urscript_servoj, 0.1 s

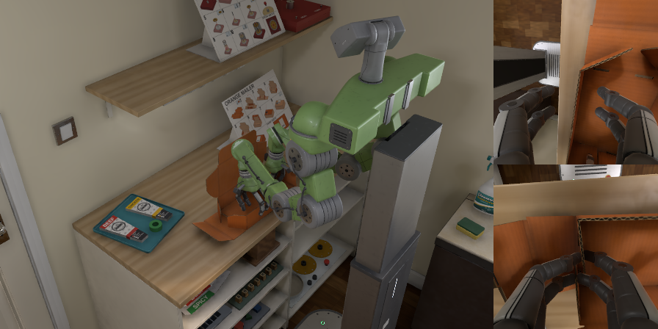R joints -10 -20 55 68 137 123 59, 462 -131 45, 6 0 -100, 3 100 0, 0, tips 18 4 140, 18 17 147, -18 7 140, -18 -6 139. L joints -19 -21 66 57 122 152 -38, 397 66 81, -21 -2 -98, 97 8 -21, 64, tips 18 40 147, 18 -40 147, -18 -41 147, -18 40 146. Torso joints 807. Base. Camera -556 1216 1357, 53 -61 -58, -76 -65 0
servoj([-0.1798, -0.3553, 0.9564, 1.1845, 2.3895, 2.1448, 1.0313]) # right
rq_move(255) # right
set_thumb([0.018, 0.004, 0.140]) # right
set_index([0.018, 0.017, 0.147]) # right
set_middle([-0.018, 0.007, 0.140]) # right
set_ring([-0.018, -0.006, 0.139]) # right
servoj([-0.3279, -0.3660, 1.1601, 1.0030, 2.1367, 2.6446, -0.6630]) # left
rq_move(125) # left
set_thumb([0.018, 0.040, 0.147]) # left
set_index([0.018, -0.040, 0.147]) # left
set_middle([-0.018, -0.041, 0.147]) # left
set_ring([-0.018, 0.040, 0.146]) # left
set_torso([0.807])
set_base([0.000, 0.000, 0.0000])

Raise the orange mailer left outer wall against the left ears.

servoj([-0.1826, -0.3310, 0.9267, 1.1642, 2.4025, 2.1168, 1.0515]) # right
set_thumb([0.018, 0.020, 0.127]) # right
set_index([0.018, 0.001, 0.142]) # right
set_middle([-0.018, -0.005, 0.135]) # right
set_ring([-0.018, 0.005, 0.134]) # right
servoj([-0.2508, -0.4044, 1.2638, 0.9829, 2.0612, 2.7611, -0.6182]) # left
rq_move(124) # left
set_thumb([0.018, 0.039, 0.147]) # left
set_ring([-0.018, 0.041, 0.146]) # left
